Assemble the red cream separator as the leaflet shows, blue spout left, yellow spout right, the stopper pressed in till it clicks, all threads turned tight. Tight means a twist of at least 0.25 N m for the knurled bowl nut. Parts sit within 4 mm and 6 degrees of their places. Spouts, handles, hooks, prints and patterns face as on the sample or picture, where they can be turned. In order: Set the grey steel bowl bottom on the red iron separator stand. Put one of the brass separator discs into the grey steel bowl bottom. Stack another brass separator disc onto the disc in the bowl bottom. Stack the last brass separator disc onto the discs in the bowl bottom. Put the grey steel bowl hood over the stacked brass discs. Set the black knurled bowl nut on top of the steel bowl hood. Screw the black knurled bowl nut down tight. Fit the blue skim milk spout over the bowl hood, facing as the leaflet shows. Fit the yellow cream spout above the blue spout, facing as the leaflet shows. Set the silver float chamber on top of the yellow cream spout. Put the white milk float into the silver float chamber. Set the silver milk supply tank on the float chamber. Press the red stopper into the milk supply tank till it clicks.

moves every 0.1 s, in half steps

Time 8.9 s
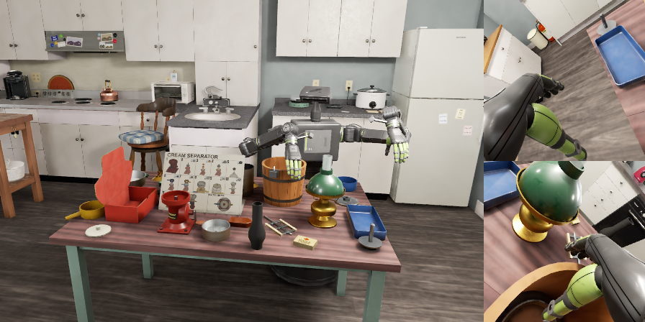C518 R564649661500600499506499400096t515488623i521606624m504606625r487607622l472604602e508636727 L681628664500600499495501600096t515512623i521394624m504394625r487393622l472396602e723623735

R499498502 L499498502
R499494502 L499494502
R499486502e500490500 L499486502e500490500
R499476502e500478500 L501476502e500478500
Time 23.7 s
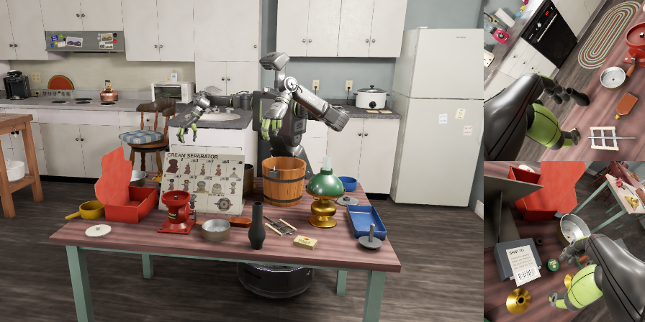C518 R423628736500600500414500450050t515514624i524578625m506580625r490540566l479539559e434583826 L530591610500600500556500583049t515486624i524424625m506420625r490460566l479461560e608581649

R486594548500538500500t500502500m500495500 L582546444500478500500t500491500i500505500m500507500
R494598538500538500500t500502500i500497500e499522496 L584550447498478499500t500498500i500503500m500505500e562510522
R506602523500538500500t500506499i500496499m500495499r500500499e492526475 L585550449498480499500t500497500m500503500
R516602509499538502500t500502500i500499500m501499500r500500499 L586550452500480500500i500502500
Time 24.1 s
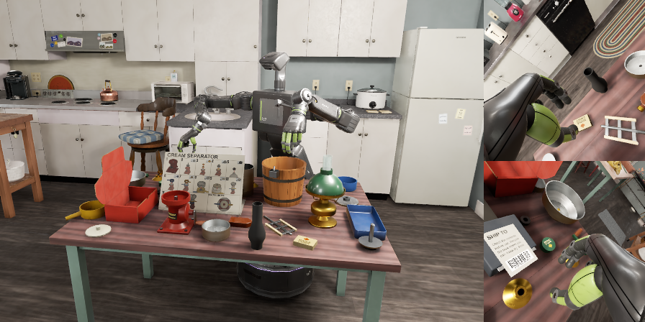C518 R422650744500600499403500476040t515519624i524574625m506575625r490540566l479539559e435588826 L548602598500600499542501591035t515479625i524429625m506429625r490460566l479461560e621584653

R524602494499538502500t500507499i500496500m500496499 L588554454500478500500t501489498i499506499m500506498r500500498l500499498
R529600485500536500500t500498500i500501500m500501500r500500501 L587554456500478500500t500496499i500502499m500502499r500500499l500499500
R527588485500524500500 L586554460498478499500t500501500i500499500m500499500r500500501
R522576489500514500500e501540452 L586554460498478499500r500500501l500500501
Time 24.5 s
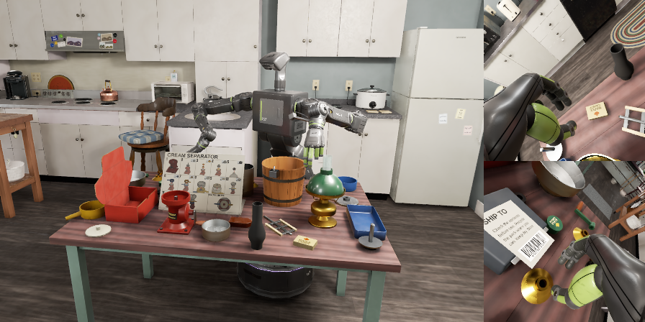C518 R427672742500600499400500500037t515521624i524573625m506574625r490540566l479539559e433600813 L567615588500600500527500596026t515473624i524432625m506432624r490460566l479461559e632586659

R511554497 L588552462498480501500
R504534499 L589554465500480500500
R501514502 L586556466500478500500
L586556466498478499500
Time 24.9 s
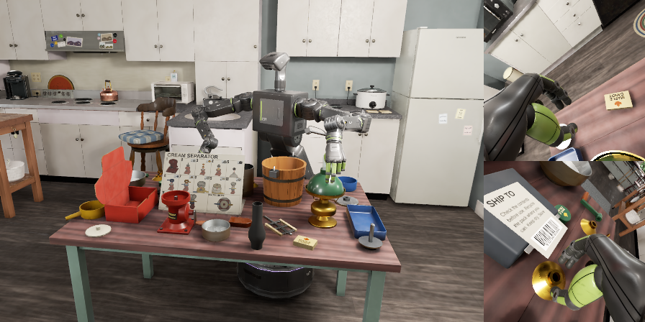C518 R429680741500600500400500503040t515520624i524574625m506574625r490540566l479539559e433604809 L586627580499600500511500599031t515476624i524431625m506430625r490460566l479461560e638586663

L586556466498478499500
L584554466500480500500
L586556466500480500500
L586558468498478499500
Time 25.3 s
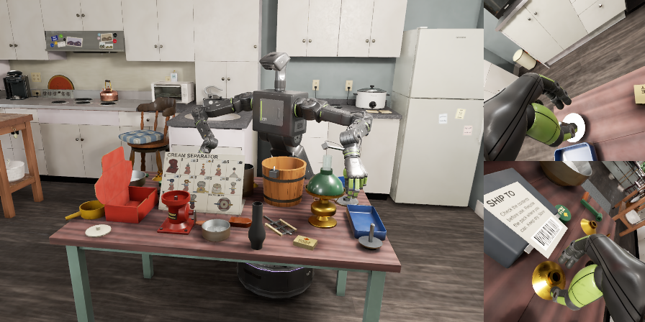C518 R429680741500600499400500503040t515520624i524574625m506574625r490540566l479539559e434604809 L605641571499600500495500600031t515476624i524431625m506430625r490460566l479461560e640588664

L584558468498478499500
L580556468498480499500
R499500502 L572554474498484499500
L555548480498488499500
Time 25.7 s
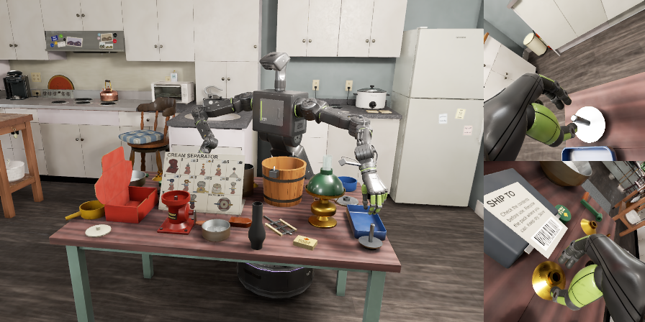C518 R429680741500600499400500503040t515520624i524574625m506574625r490540566l479539559e434604809 L622654564499600500481500598031t515476624i524431625m506430625r490460566l479461560e636592662

L535538487e475514485
L514526496e484508491
L504510501499498498500
hold
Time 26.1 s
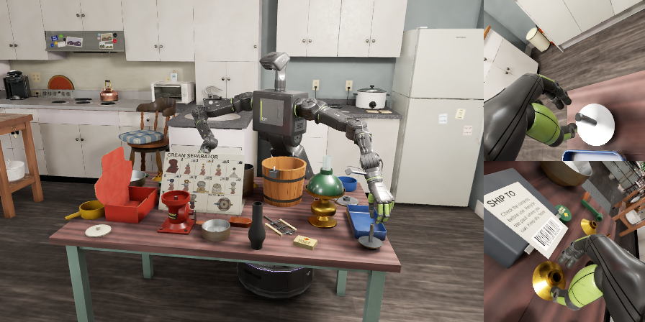C518 R429681741500600499400500503040t515520624i524574625m506574625r490540566l479539559e434604809 L627661562500600499478501597031t515476624i524431625m506430625r490460566l479461560e633595661

L499496502500500500500
L499496502
hold
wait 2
L499494504
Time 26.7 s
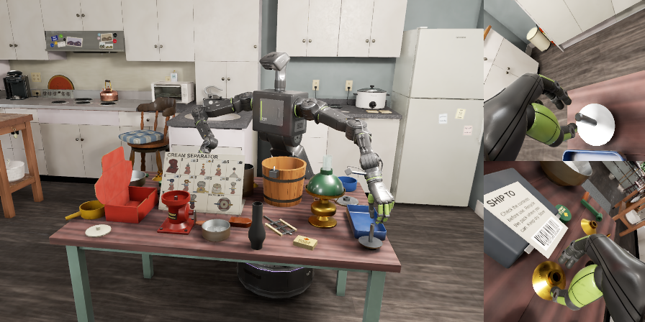C518 R429681741500600499400500503040t515520624i524574625m506574625r490540566l479539559e434604809 L627661562500600499478501597031t515476624i524431625m506430625r490460566l479461560e633595660

R497498503 L498492506
hold
hold
hold
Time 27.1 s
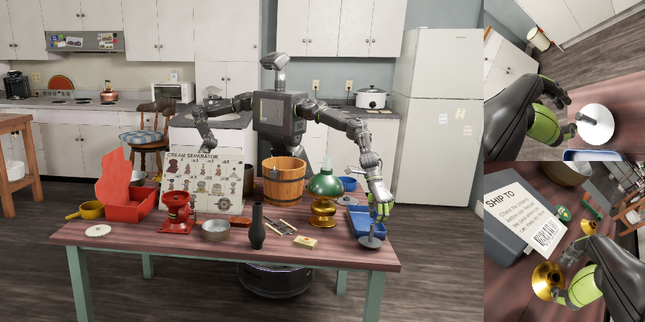C518 R428681741500600499400500503040t515520624i524574625m506574625r490540566l479539559e433603809 L627660563500600499477501597031t515476624i524431625m506430625r490460566l479461560e634594661

R498510501 L497506503
R498522501t500504500i500496500m500496500 L493516504
R497526503 L493530504
R499522502t500504500m500496500 L495536503t500495500i500504500m500504500
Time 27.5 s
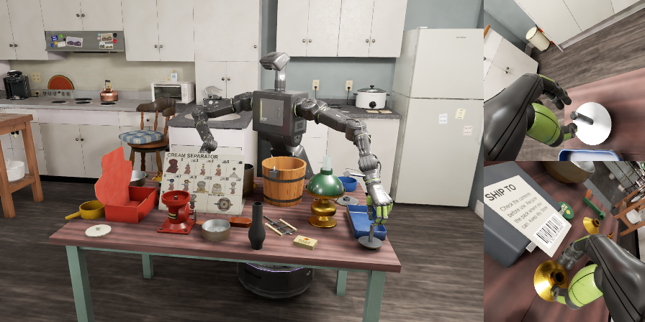C518 R428684741500600500400500503036t515521624i524572625m506572625r490540566l479539559e434605808 L626663563500600499478501597031t515476624i524431625m506430625r490460566l479461560e632596660

R499514502t500503500i500496500m500496500 L497532503500500500500
Rt500503500m500496500 L499522504i500505500m500504500
Rt500503500i500496500m500496500 L501508502t500496500i500505500m500504500
Rt500498500i500496500m500501500 Li500505500m500504500
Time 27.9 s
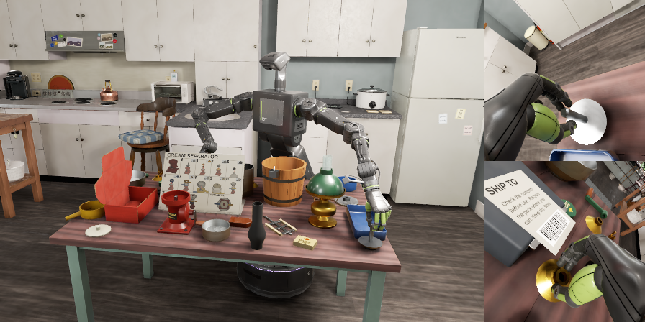C518 R428686741500600499400500503028t515525624i524567625m506568625r490540566l479539559e434606808 L625670563500600500478500597020t515471624i524436625m506435625r490460566l479461560e630599660

Lt500497500i500505500m500504500
Ri500496500 Lt500497500i500505500m500504500
Ri500496500 Lt500496500i500505500m500504500
Ri500496500 Li500501500m500504500
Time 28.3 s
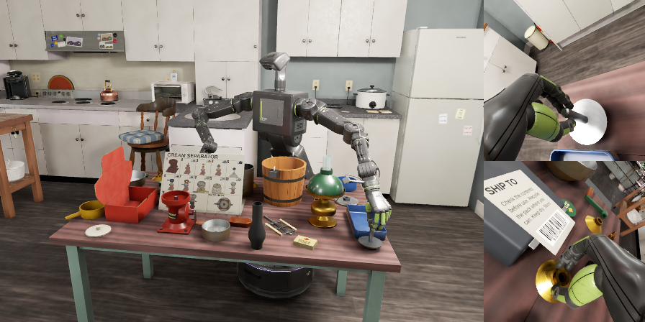C518 R428686741500600499400500503029t515523624i524563625m506569625r490540566l479539559e434606808 L626670563500600499478500597013t515468624i524441626m506439625r490460566l479461560e630599660

Rt500503500i499500500m500499500r500500499 Lt500501500m500504500
R501496502t500508499i499499499m500497499r500500498l500500499 L499498504i500500499m500504500
R501486502t500507499r500500497l500500497 Lm500504500
R498472506t500506499r500500497 L499496502m500505500
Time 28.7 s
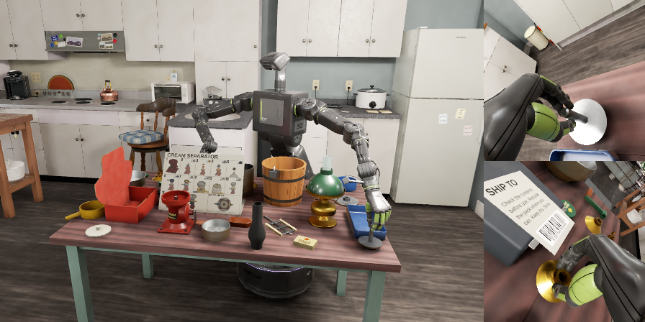C518 R428685741500600499400500503023t515527624i523562625m506567624r490540565l479539558e434606808 L625670563500600500478500597011t515469624i524441625m506445625r490460566l479461560e630599660

R492452512t501503500i500497500m500498500r500500497l501500497 L499484502m500505500
R490432522r500500497 L497470503t500494499i499502500m500501499r500500499l500500499
R483416537i500496499r500500497l500501498e497450549 L488450505t500491498i499503499m500501498r500500497l500500497
R479406546500496500500t500505499i500495499m500498500l500501498e502444565 L477434506500498500500t500493498l501500497
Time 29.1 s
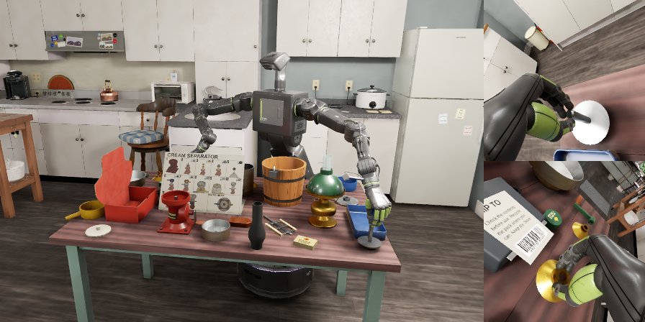C518 R426671745500600499400500503022t515527624i524561625m506565624r490540561l479539555e433598816 L624665563500600500478500597006t515466624i524441625m506448624r490460565l478461559e632596660

R478404550500492500500t500506499m500498500r500501498e512446570 L458422509500496500500t501495499i500503499r500500497
R477404552500490500500t500508499i499495499m500497500r500501498l500501498 L440416512500496500500t500497499i500502500m500501500r500500497l501499498
R476408549500490500500t501509498i499495498m500496499r500501498 L434420513500496500500t500500501i500501501m500501501r500500503l500500503
R485442531t501510497i499494498r500501498 L456452510t499500502i500502501
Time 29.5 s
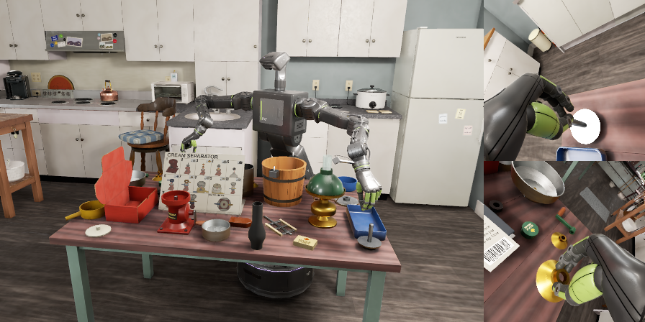C518 R421651756499600499400499496020t515528624i524560625m506564625r490541558l478541553e437587833 L613648565500600499475501597000t515460623i523445625m506449624r490460563l479460556e634591661

R495480511t502512497i499493498m500495498l500501499 Li500503501m500501501
Rt502511497r500501498l500501499 Lt500497501i500505500
R502498501t501507498i499495498m500497498l500501499 L502498501500500500500i500503500m500499500
Rm500497499r499501499 L506502502t500499500i500499500m500496500
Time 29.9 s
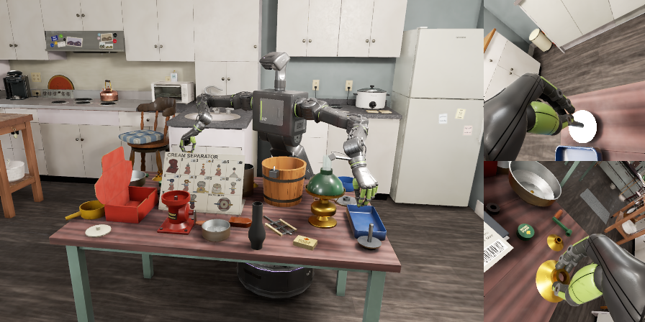C518 R420648757500600500400499495019t515528624i524560625m506564624r490542556l478542551e438586834 L611646565500600500474500597000t515460625i524448626m506449625r490460566l479461560e634590661

Rt501508498m500498499r499502499 L512510501t500508500i501490500m500489500
L525524499500502500500t500515499i500485500m500484500
L537538496500504500500t500515500i500484500m500485500
L541546493i500490500m500491500
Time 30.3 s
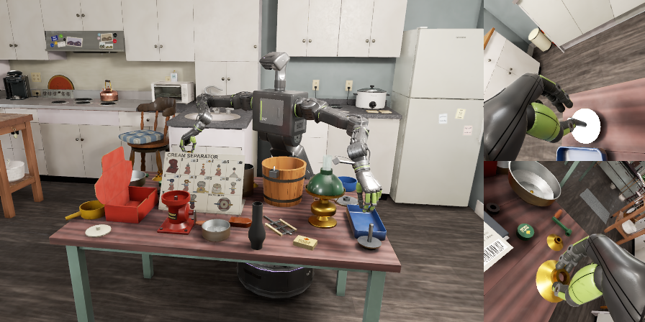C518 R420648757499600500400499496020t515528624i524560625m506564624r490543556l478542551e438586834 L616652564500600500476500597022t515472624i524435626m506434625r490460566l479461560e634592661

L544546492500502500500
L537536494500502500500
L525522499498502499500
L512510501
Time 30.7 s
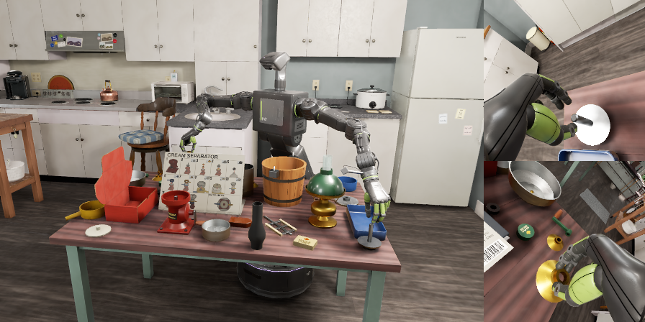C518 R420648757499600500400499496020t515528624i524560625m506564624r490543556l478542551e438586834 L624660563500600500477500597031t515476625i524430626m506430625r490460566l479461560e632595660

hold
hold
L498506501
L498518501
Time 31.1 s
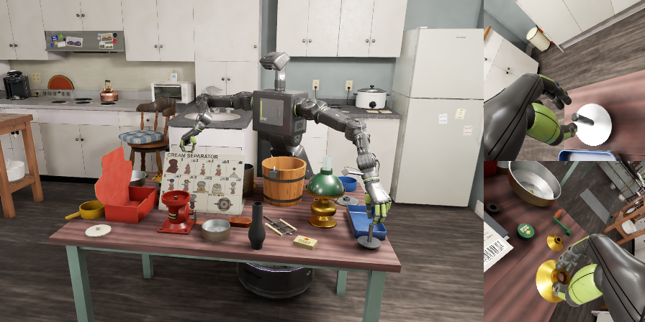C518 R420648757499600500400499496020t515528624i524560625m506564624r490543556l478542551e438586834 L624662562500600499477501597031t515476625i524430626m506430625r490460566l479461560e632596660

R499498502 L499534502
L501542504t500492500i500506500m500505500
L501536504
L501522502499500502500t500493500i500506500m500505500
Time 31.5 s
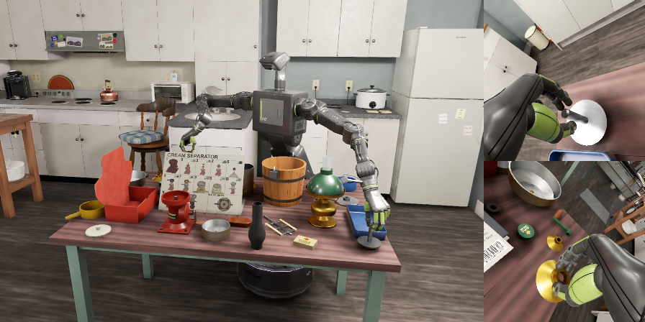C518 R420648757499600500400499496020t515528624i524560625m506564624r490543556l478542551e438586834 L624670563500600500477500597021t515471625i524434626m506434625r490460566l479461560e629600660

L499510502t500494500i500506500m500505500
Lt500499500i500506500m500505500
Lt500500499i500506499m500505500
Li500507499m500505500
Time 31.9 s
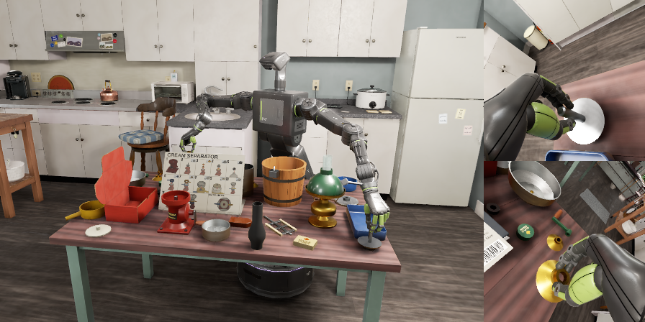C518 R420648757499600500400499496020t515528624i524560625m506564624r490543556l478542551e438586834 L624672563499600499477500597012t515468625i524441626m506440625r490460566l479461560e628601659

Li499501500m500505500
Lm500505500
Lm500505500
Lt500499500i500502500m500501500
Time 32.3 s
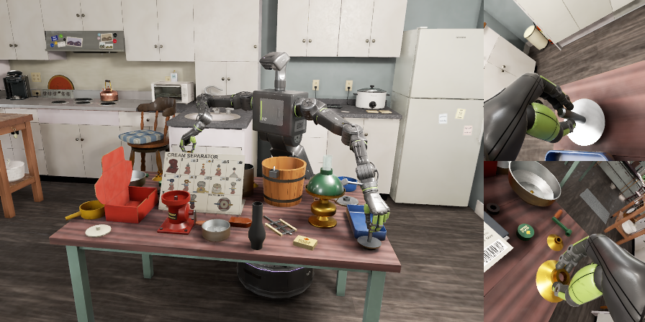C518 R420648757499600500400499496020t515528624i524560625m506564624r490543556l478542551e438586834 L624672562499600499477500597011t515469624i524442626m506444626r490460566l479461560e628601659

Lt501493498i500505498m500502498r500500499l500500499
Lt501490497i499506498m500503497r500500497l500500497
Lt501489497m500504498l501500497
Lt501489497i499505498m500504498r500500497
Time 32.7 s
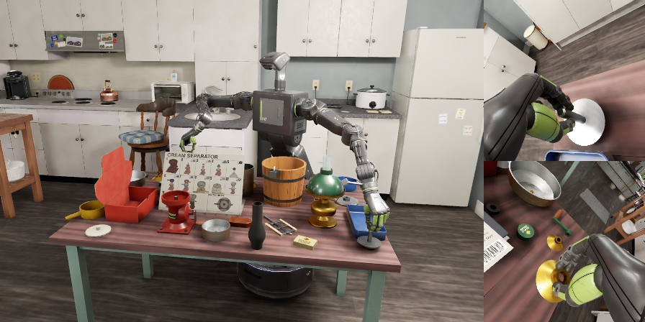C518 R420648757499600500400499496020t515528624i524560625m506564624r490543556l478542551e438586834 L624672563499600500477500597008t515467624i524443625m506445625r490460563l479461557e628601659

Li499506498r500500497l501499498
Ll500500498
Lt501489497r500500497l500500498
L499490502r500500497l500500498
L499484502t501488497m499505498l500499498
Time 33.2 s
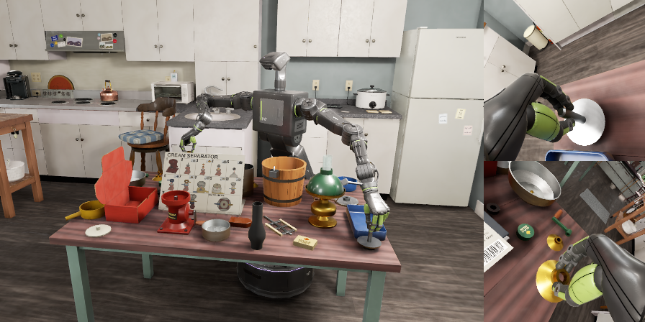C518 R420648757499600500400499496020t515528624i524560625m506564624r490543556l478542551e438586834 L624672563499600500477500597008t515467624i524443625m507445625r490460559l479460554e628600659

L499474502t501487496i499507497r500499497l500499498
L499466502500500500500t501486496i498508497m499506497l500499498
L501466502t502486495
L499472504t502485495i498509497m500507497r499499499l500499499
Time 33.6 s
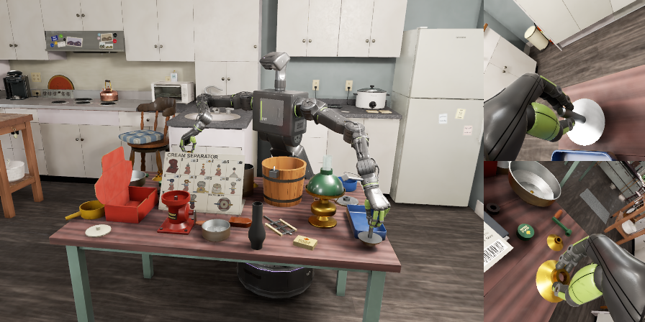C518 R420648757499600500400499496020t515528624i524560625m506564624r490543556l478542551e438586834 L624667562499600500477500597007t515466624i524443625m506445625r490459557l478459552e630598660

hold
L499490502
Lr500498499
hold
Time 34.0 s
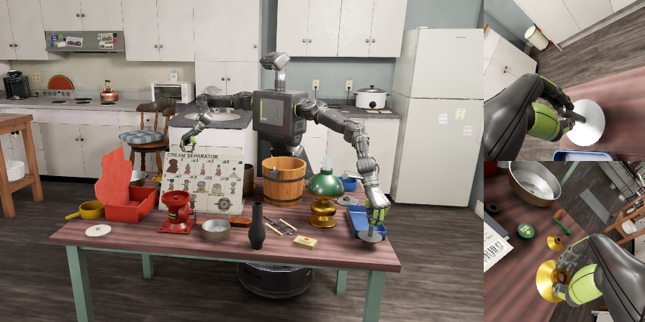C518 R420648757499600500400499496020t515528624i524560625m506564624r490543556l478542551e438586834 L624666562499600500477500597007t515466624i524443626m506446625r490457556l478458551e631598660

R499498502 L499492504
R497492497500498500500 L492484506
R493484488500496500500 L483474510
R489470474500494500500 L465458513
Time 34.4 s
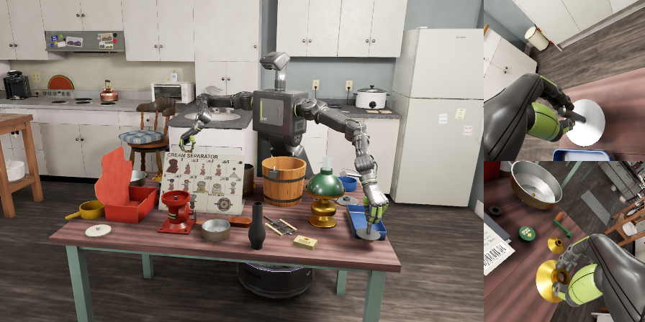C518 R419646755500600500400500494020t515528624i524560625m506564624r490543556l478542551e438586833 L621663563500600500477500597007t515466624i524443626m506446625r490457556l478458551e632596660

R482458462500492500500 L450444517
R477446450498490499500 L436432521500498500500
R473438440498486499500 L429422524500496500500
R472432436500486500500 L425418524500494500500
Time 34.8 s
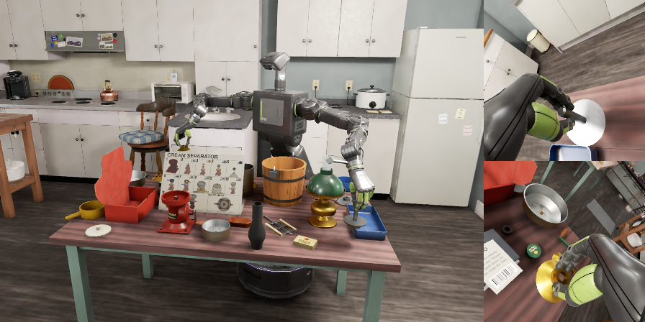C518 R414634743500600499401500485020t515528624i524560625m506564624r490543556l478542551e434585826 L607648567500600499475501597007t515466624i524443626m506446625r490457556l478458551e635592661

R473430434499486502500 L422418526502494501500
R473430434499486502500 L418422525502494501500e476486483
R471430434500486500500e484476437 L415422522500494500500
R471430434500486500500 L413426521500494500500
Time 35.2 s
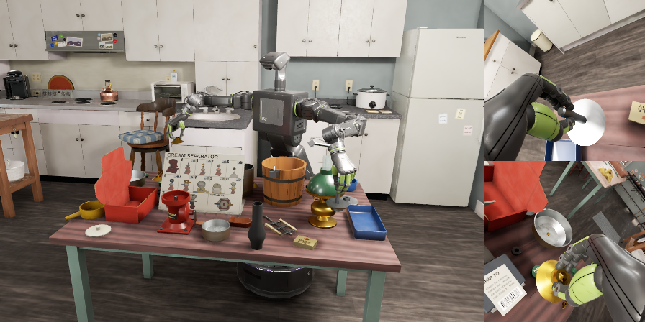C518 R408619727500600500403500475020t515528624i524560625m506564624r490543556l478542551e431581813 L589632572500600499470501596007t515466624i524443626m506446625r490457556l478458551e631589658

R473430434498486501500 L412432519502494501500
R474432437498486501500 L408440516502494501500
R474432439499486502500 L403444512500494500500
R475442447500488500500e502470440 L412452509500494500500
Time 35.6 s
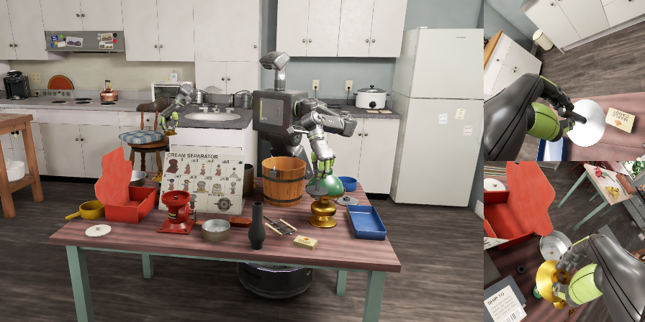C518 R403605713500600500407500464020t515528624i524560625m506564624r490543556l478542551e430576799 L569620574500600500466500594007t515466624i524443626m506446625r490457556l478458551e617588652

R481452457500492500500 L427462507500496500500
R487464471498494501500 L448472508500498500500
R494476484498496501500 L467480507500498500500
R497488495 L486488504
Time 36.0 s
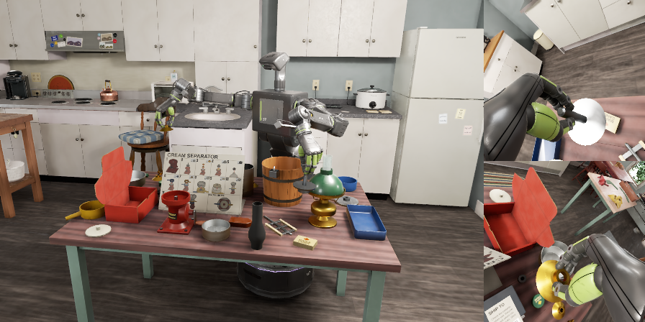C518 R400598706500600500408500461020t515528624i524560625m506564624r490543556l478542551e431572791 L559616575500600500464500593007t515466624i524443626m506446625r490457556l478458551e607587649

Rt502508498
hold
hold
hold
